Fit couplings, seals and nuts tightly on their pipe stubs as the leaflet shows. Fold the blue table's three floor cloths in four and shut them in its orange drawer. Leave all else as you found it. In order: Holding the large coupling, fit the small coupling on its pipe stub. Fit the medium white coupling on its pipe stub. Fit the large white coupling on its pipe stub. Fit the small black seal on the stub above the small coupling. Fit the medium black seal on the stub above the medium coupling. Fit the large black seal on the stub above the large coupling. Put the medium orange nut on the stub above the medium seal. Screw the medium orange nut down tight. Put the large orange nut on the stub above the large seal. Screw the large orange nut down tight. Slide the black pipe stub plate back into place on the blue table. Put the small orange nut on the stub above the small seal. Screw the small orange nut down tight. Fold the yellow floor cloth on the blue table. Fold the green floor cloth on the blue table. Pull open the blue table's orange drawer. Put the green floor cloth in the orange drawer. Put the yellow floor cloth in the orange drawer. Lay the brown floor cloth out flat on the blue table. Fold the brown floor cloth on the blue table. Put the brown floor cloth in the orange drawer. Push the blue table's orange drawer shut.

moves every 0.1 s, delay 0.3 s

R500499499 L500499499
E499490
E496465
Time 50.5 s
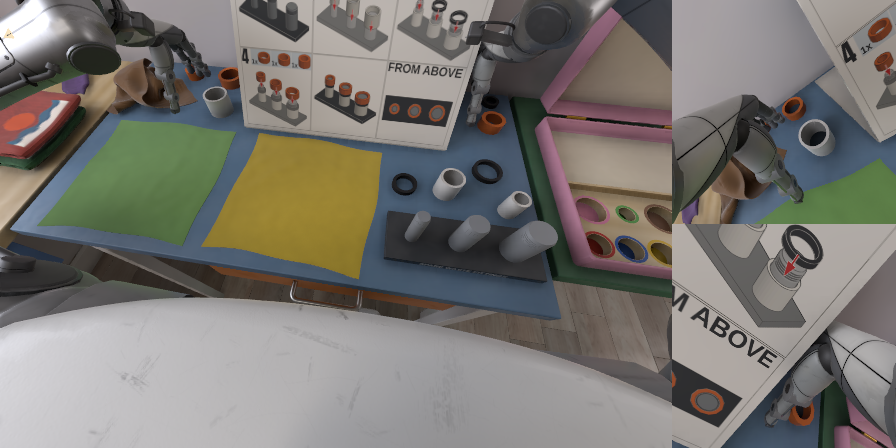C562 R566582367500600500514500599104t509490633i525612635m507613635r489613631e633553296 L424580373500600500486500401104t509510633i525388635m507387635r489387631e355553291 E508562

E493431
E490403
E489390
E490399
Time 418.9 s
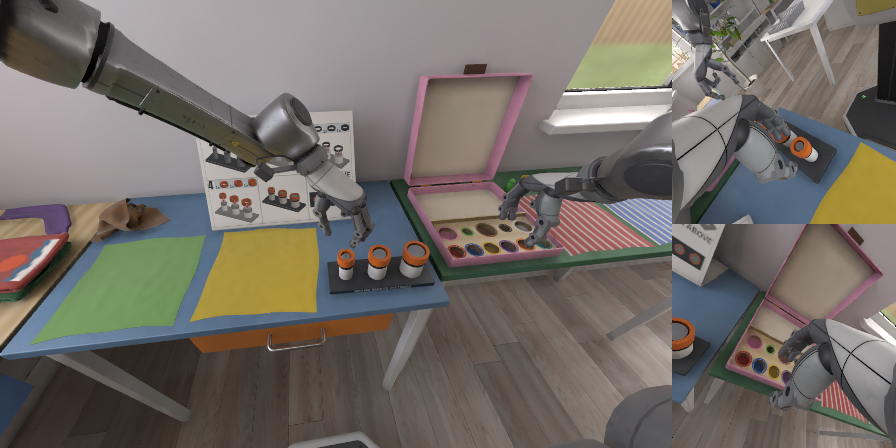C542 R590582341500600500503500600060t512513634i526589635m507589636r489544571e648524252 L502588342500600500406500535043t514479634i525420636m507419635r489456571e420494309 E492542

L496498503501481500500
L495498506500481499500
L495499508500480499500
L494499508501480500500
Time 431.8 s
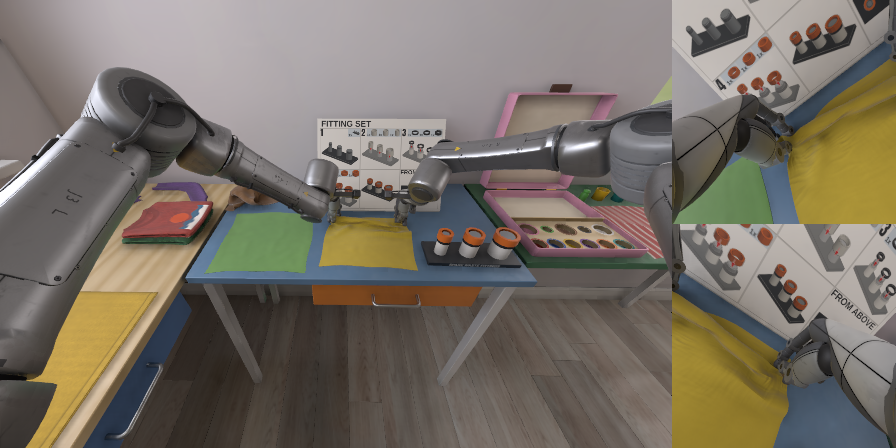C538 R550618405500600501507499600000t521559628i525563637m505542626r489546561e601527321 L497619408500600500493500400000t519448630i531441635m506446632r489453560e437523331 E500538

Rt503525483i491474488m500498499 Lt504468480
Rt503525483 Lt504468480
Rt503525483 Lt504468480m500516490
Rt503525483 Lt504468480i491524489
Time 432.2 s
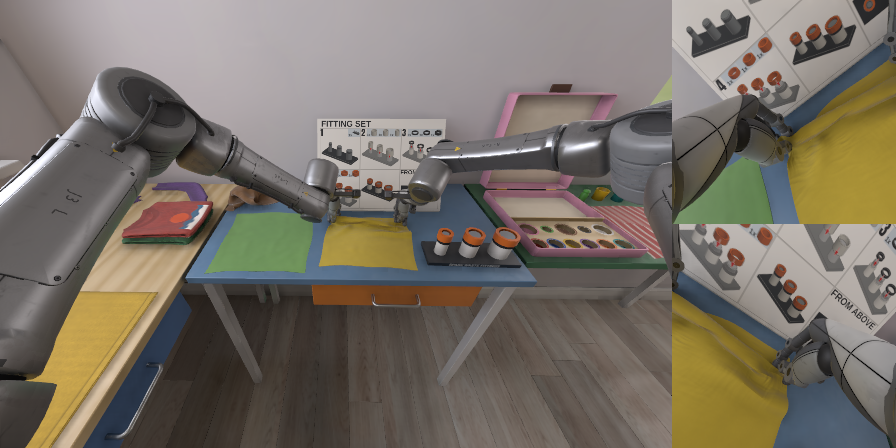C538 R551618405500600501507499600000t521560628i528562636m505541626r489546561e601527321 L497618408500600500493500400000t519447630i530440636m505445633r489453560e437523331 E500538

R499499499t503525483 Lt504468480
R499494499t503525483 Lt504468479
R499490499t503525483 Lt504468479
R499488499t503525483 Lt504468479
R499491498t503525483 Lt504468479
R499495499t503525483 Lt504468479
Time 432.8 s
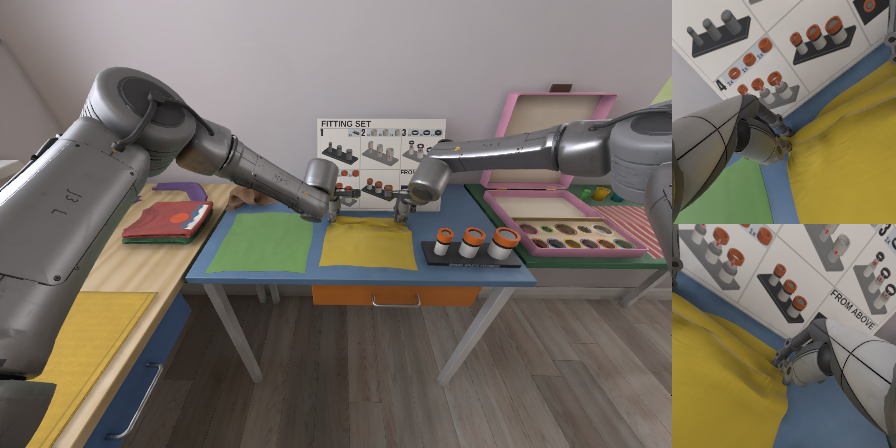C538 R551618405500600500507500600000t521561628i529561636m505540625r489546561e601527321 L497618408501600500493500400000t519447631i529440636m505446633r489453560e436522330 E500538

R499498499t503525483 Lt504468479
Rt503525483 Lt504468479
Rt503525482 Lt504468479
R499499500t502521486i491477490m500501501 Lt504468479
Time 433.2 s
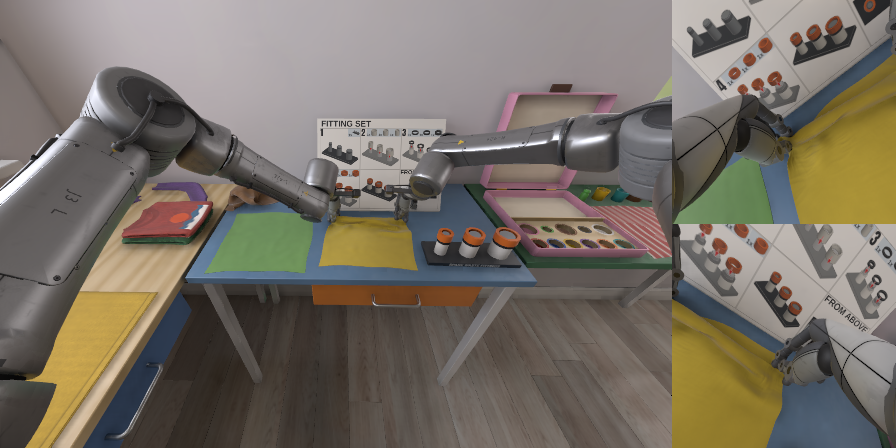C538 R551614405500600500507500600000t521561628i530561636m505540625r489546561e601525320 L497618408501600500493500400000t519447631i529440636m505446633r489453560e436522330 E500538

R499500503t498501498i494488495m500513506r500499504 Lt504468479
R498500505t496476504i496505499m501521507r500500507 Lt504468479
R498500505t494468505i498513501m501524507r500498510 Lt504468479
R499500505i501512501m501520505 Lt504468479
R499501505i500507501 Lt504468479
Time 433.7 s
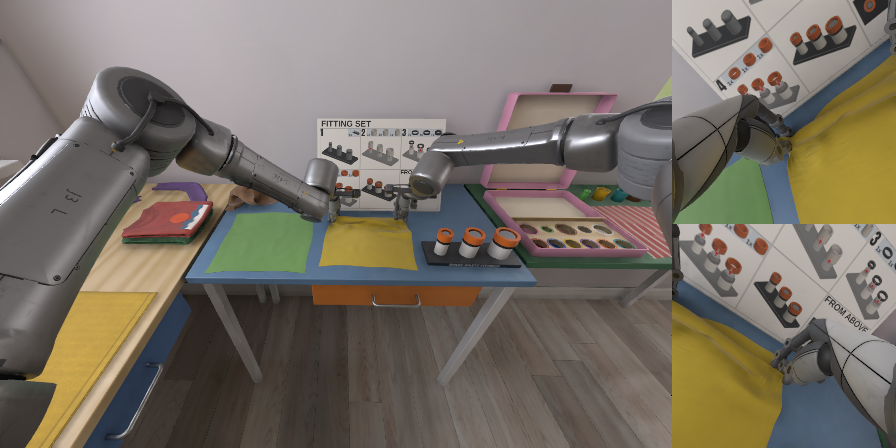C538 R551614405500600500507500600000t521560628i530560636m505544628r489546562e601526320 L497618408501600500493500400000t519447631i529440636m505446633r489453560e436522330 E500538

R499500505 Lt504468479
R498500504t500499500i498500499 Lt504468479
R498500503 Lt504468479
Rt500501501i499499499 Lt504468479
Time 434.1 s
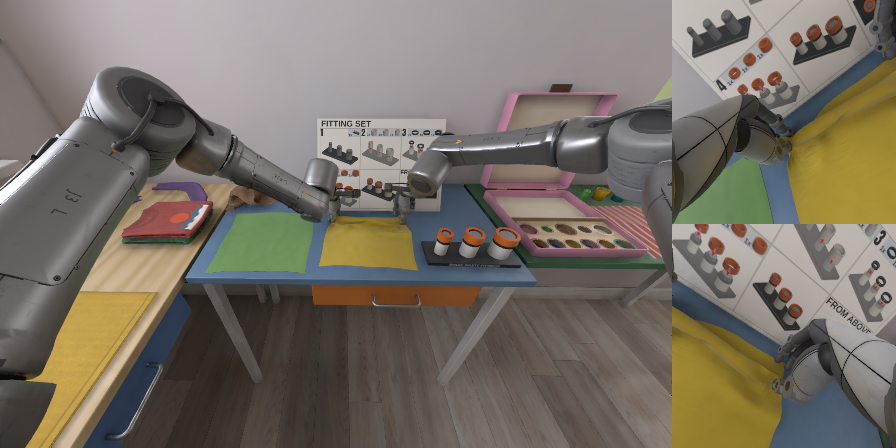C538 R550615408500600500507500600026t515530633i528573637m506571635r489544571e600527321 L497618408501600500493500400000t519447631i529440636m505446633r489453560e436522330 E500538

R499499500 Lt504468479
Lt504468479
Lt504467479
Lt504467479
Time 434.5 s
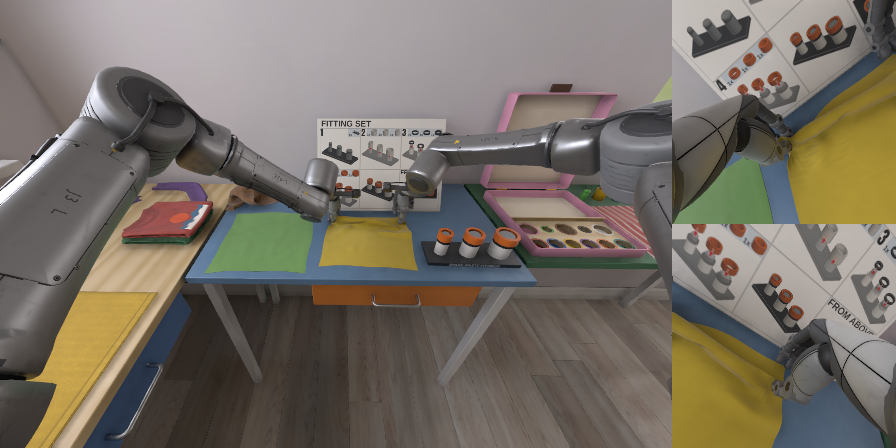C538 R550615409500600500507500600027t515529634i526572636m507572635r489544572e599528322 L497618408501600500493500400000t519447631i529440636m505446633r489453560e436522330 E500538

Lt504467479
R499500499 Lt504467479
R498503500 Lt504467479
R498505500 Lt504467479m500517490
R498506500 Lt504467479
R498505500 Lt504467479
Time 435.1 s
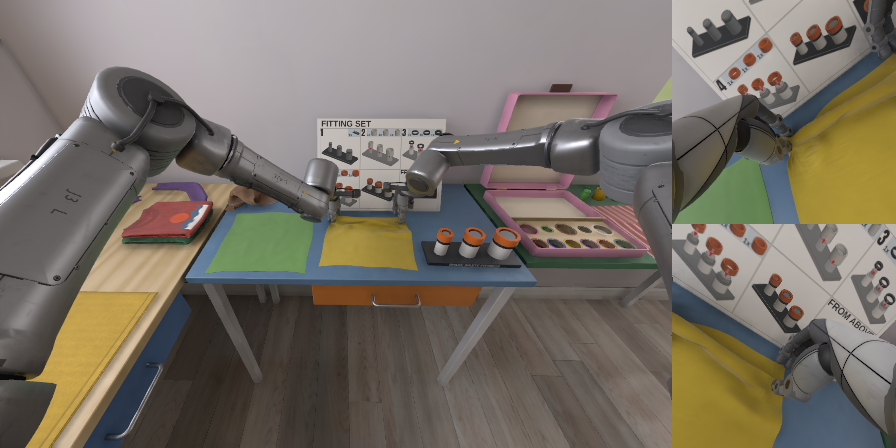C538 R550615409500600500507500600026t515529634i526572635m507572635r489544572e599528322 L497618408501600500493500400000t519447631i529440636m505445633r489453560e436522330 E500538

R499504500 Lt504467479i491525488
R499502499 Lt504467479
R499501499 Lt504467479
Lt504467479
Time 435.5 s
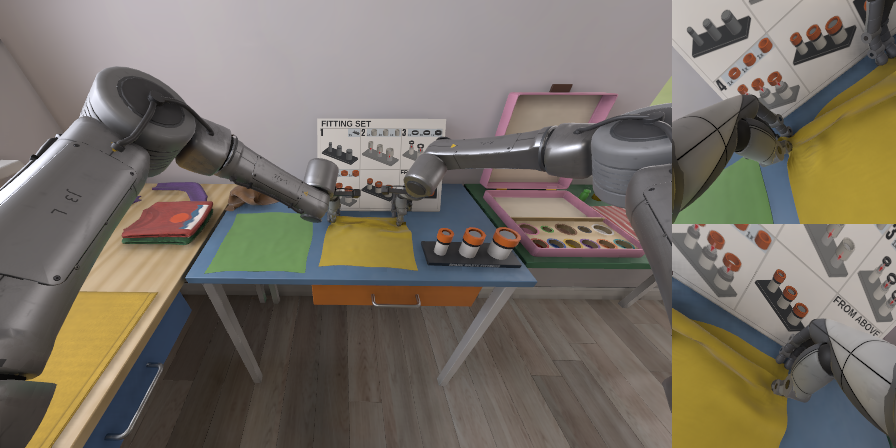C538 R549618410500600500507500600026t515529634i526572635m507572635r489544572e598530323 L497618408501600500493500400000t519448631i529440636m505446633r489453560e436522330 E500538

Lt504467479
Lt504467479
Rt500503500i500499500m500499500 Lt504467479
R499501498t501508498i499496499m500496499r500500498 Lt504467479
Rt501513497i499494499m500494498r500500497 Lt504467479
R499500498t501514496i499493498m500493498r500500497 Lt504467479
R499500497t500509498r500500497 Lt504467479
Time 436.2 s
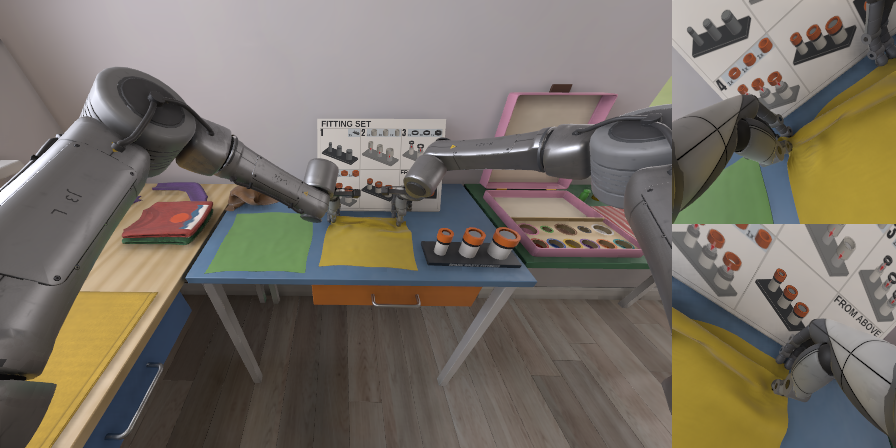C538 R549618410500600500507500600024t515531634i526571635m507571635r489544571e598530323 L497618409501600500493500400000t519448631i529440636m505446633r489453560e436522331 E500538

Rt500505498i500496499m500497499r500500497 Lt504467479
R499499498t499503500m500498500r500500497 Lt504467479
Rt499502500i500498500m500498500r500500497 Lt504467479
Rt499502500i500498500m500498500r500501497 Lt504467479
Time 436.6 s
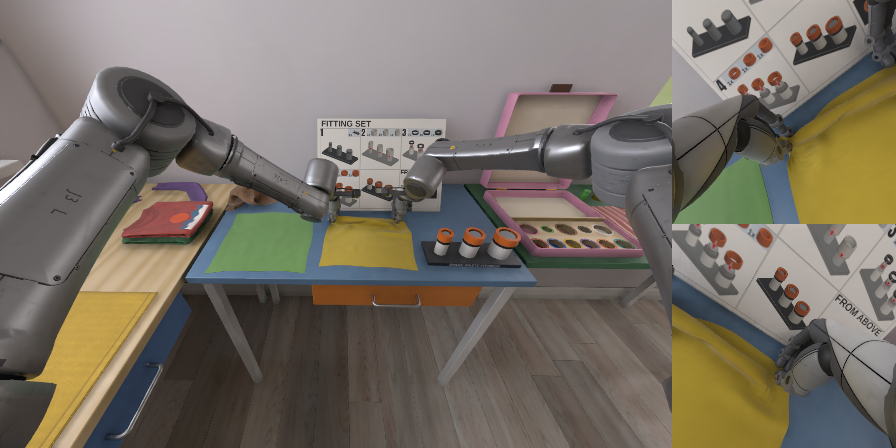C538 R549619409500600500507500600003t518545631i524564633m507564633r489544567e598530323 L497618408501600500493500400000t519448631i529440636m505446633r489453560e436522330 E500538

Rt499502500i500498500m500498500r500501497 Lt504467479
Rt499499501i500499501m500500501r500501497 Lt504467479
Rt499496502i500500501r500501498 Lt504467479
Rt499496502r500501500 Lt504467479
